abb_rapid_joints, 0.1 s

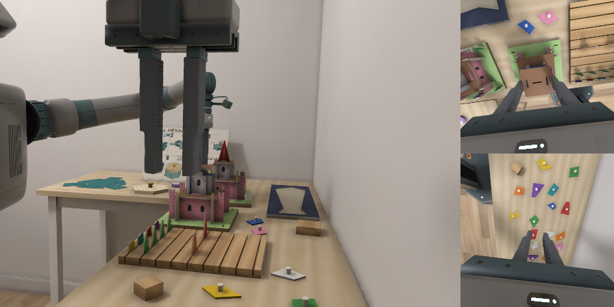R joints 139 57 -125 91 -65 98 -46, 561 -458 288, 0 0 -100, 96 -27 0, 30. L joints 103 49 -87 106 101 -100 -135, 575 280 180, 0 0 -100, -21 -98 0, 75. Torso joints 590. Base. Camera 600 -832 340, 6 99 -11, 100 -6 3
T_ROB_R: MoveAbsJ [139.5,57.2,-124.8,91.2,-65.5,98.3,-46.5], vmax, fine, tool0;
T_ROB_R: g_MoveTo 30.1;
T_ROB_L: MoveAbsJ [103.0,49.3,-87.0,105.7,101.5,-99.5,-134.7], vmax, fine, tool0;
T_ROB_L: g_MoveTo 74.8;
Set_torso [590.4];
Set_base [0.0,0.0,0.0];

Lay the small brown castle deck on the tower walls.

T_ROB_L: MoveAbsJ [102.7,49.3,-87.1,105.8,101.3,-99.4,-135.1], vmax, fine, tool0;
T_ROB_L: g_MoveTo 65.1;
Set_base [0.0,-0.1,0.0];
